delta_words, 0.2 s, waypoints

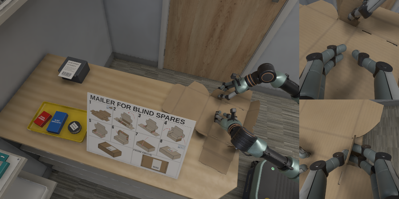R 379 871 583, -66 75 -1, 14 14 98, 0, tips 0 -6 144, 12 13 146, -12 6 144. L 371 877 468, 1 62 78, 100 0 -1, 13, tips 0 14 145, 12 -13 146, -12 -19 151. Base. Camera 905, 1 84 53, 100 -1 0

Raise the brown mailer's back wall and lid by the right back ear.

R right 2 down 5 away 2 tipnear 7 cw 4 tipright 1t500516491i500479490m500494498 L right 4 up 3 away 18 tipaway 0 open 3t500500500i500500500m500497500 B500500500
